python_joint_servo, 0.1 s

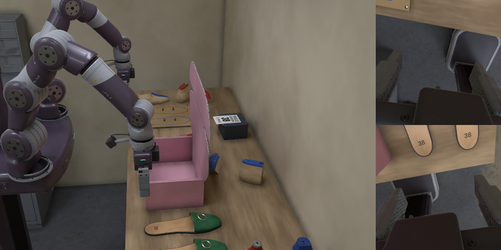R joints 16 13 15 106 0 46 -16, 405 -288 224, 0 0 -100, 0 -100 0, 94. L joints 32 7 17 114 0 42 -32, 334 360 222, 0 0 -100, 0 -100 0, 94. Torso joints 711. Base. Camera 421 -1293 949, 10 88 -47, 99 -11 0
right.servo_j([0.280, 0.227, 0.262, 1.858, -0.002, 0.796, -0.279])
right.gripper.move(0.094)
left.servo_j([0.558, 0.121, 0.295, 1.989, 0.000, 0.738, -0.558])
left.gripper.move(0.094)
torso.move(0.711)
base.move(0.000, 0.000, 0.000)

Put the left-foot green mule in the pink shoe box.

right.servo_j([0.274, 0.240, 0.263, 1.848, -0.002, 0.793, -0.277])
